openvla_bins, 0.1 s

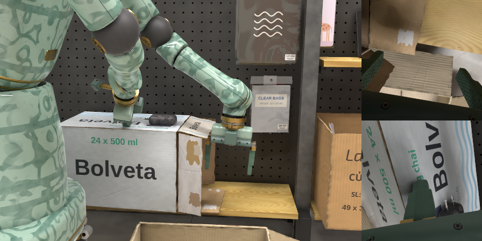R -155 5 1372, -8 54 84, 14 -82 55, 0. L 136 134 1370, -8 97 22, 98 12 -16, 110. Camera 533, 0 -98 -20

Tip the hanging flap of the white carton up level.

128 128 128 128 128 128 0 128 124 127 128 128 128 255
